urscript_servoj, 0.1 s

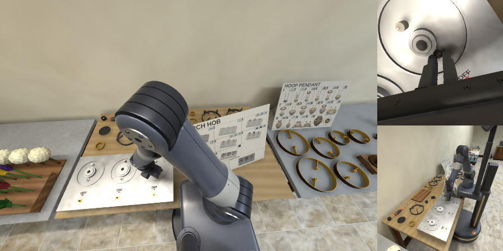R joints -63 41 110 0 29 93, 218 315 79, 0 0 -100, -51 -86 1, 12. Torso joints 581. Base. Camera 14 149 778, 59 -5 -81, -9 -100 0
servoj([-1.1023, 0.7141, 1.9211, 0.0056, 0.5107, 1.6272])
rq_move(228)
set_torso([0.581])
set_base([0.000, 0.000, 0.0000])

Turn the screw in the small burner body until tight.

servoj([-1.1033, 0.7123, 1.9300, -0.0010, 0.5050, 1.1630])
rq_move(202)
set_base([0.000, 0.000, 0.0001])
